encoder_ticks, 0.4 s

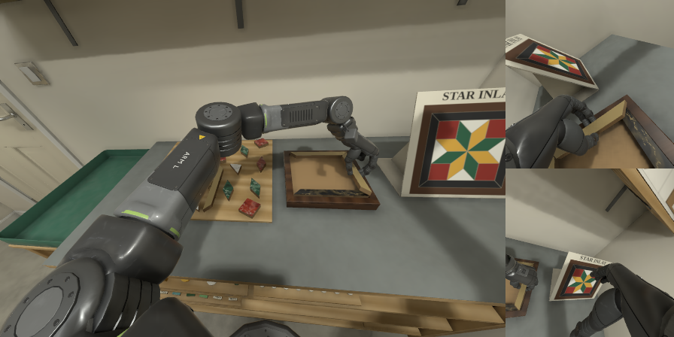R joints 133 18 -82 57 -96 95 -141, 600 -117 1228, -1 0 -100, 100 0 -1, 96, tips 15 -12 123, 21 106 124, 4 106 125, -13 107 122, -28 104 102. L joints 106 21 -102 62 121 -54 -26, 633 41 898, -8 -4 -100, -50 87 0, 16, tips 15 -33 124, 23 -63 125, 6 -64 125, -10 -43 56, -22 -42 51. Torso joints 199. Base. Head 36 35. Camera 137 52 1291, 58 48 -66, 58 -81 -8
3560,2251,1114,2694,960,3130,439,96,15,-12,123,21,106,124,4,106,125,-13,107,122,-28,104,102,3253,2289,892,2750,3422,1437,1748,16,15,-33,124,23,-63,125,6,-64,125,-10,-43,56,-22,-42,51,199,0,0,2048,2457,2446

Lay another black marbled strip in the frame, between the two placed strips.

3560,2251,1114,2695,960,3130,439,96,15,-12,123,21,106,124,4,106,125,-13,107,122,-28,104,102,3243,2277,898,2721,3417,1439,1729,1,16,-52,117,22,-54,122,5,-54,121,-10,-43,55,-21,-41,52,199,0,0,2048,2457,2446
